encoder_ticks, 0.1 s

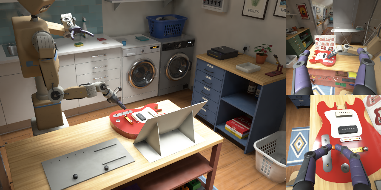R joints -2 15 13 99 -29 -53 117, 458 -397 109, 66 -5 -75, -7 -100 1, 5, tips 0 -11 145, 0 10 146. L joints 66 24 -44 139 -57 -21 -165, 296 -60 524, 21 -95 -21, -98 -21 0, 126, tips 0 75 146, 0 -74 147. Torso joints 685. Base. Camera -118 -1797 979, 40 79 -46, 90 -44 3
2023,2218,2200,3172,1717,1447,3378,5,0,-11,145,0,10,146,2797,2324,1548,3628,1396,1805,171,126,0,75,146,0,-74,147,685,0,0,2048

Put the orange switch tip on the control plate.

2096,2226,2173,3065,1683,1501,3343,0,0,3,139,0,-11,135,2797,2324,1548,3629,1395,1805,173,126,0,75,146,0,-74,147,685,0,0,2048
